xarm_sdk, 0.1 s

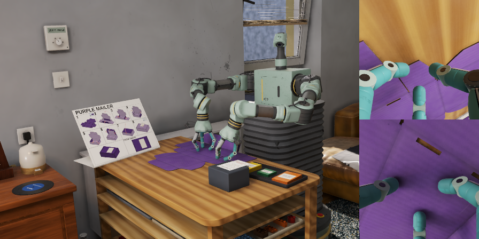R 568 -52 760, 1 0 -100, -100 0 -1, 55, tips 0 -38 145, 31 18 144, -28 17 144. L 657 180 786, 26 -32 -91, 96 22 19, 30, tips 0 23 146, 20 -11 146, -20 -11 146. Base. Camera 1780 1462 1312, -56 -80 -20, -81 58 -6
right.set_servo_cartesian([568.5, -51.9, 760.2, -179.3, 0.1, -90.2])
right.set_gripper_position(328)
right.move_thumb(0.0, -37.7, 144.9)
right.move_index(30.6, 18.1, 143.9)
right.move_middle(-28.1, 17.1, 144.0)
left.set_servo_cartesian([656.7, 180.2, 785.8, 168.2, 21.2, 98.8])
left.set_gripper_position(179)
left.move_thumb(0.0, 22.9, 146.4)
left.move_index(19.9, -11.4, 146.2)
left.move_middle(-20.0, -11.4, 146.0)
base.move(0.0, 0.0, 0.0)

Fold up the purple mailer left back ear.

right.set_servo_cartesian([566.6, -53.9, 742.6, -179.7, 0.1, -90.2])
right.set_gripper_position(410)
right.move_thumb(0.0, -41.7, 146.8)
right.move_index(36.6, 21.0, 146.9)
right.move_middle(-36.1, 20.9, 146.8)
left.set_servo_cartesian([663.7, 182.6, 780.9, 168.1, 19.8, 101.6])
left.set_gripper_position(181)
left.move_thumb(0.0, 23.6, 146.5)
left.move_index(20.0, -11.6, 146.2)
left.move_middle(-19.9, -11.3, 146.1)
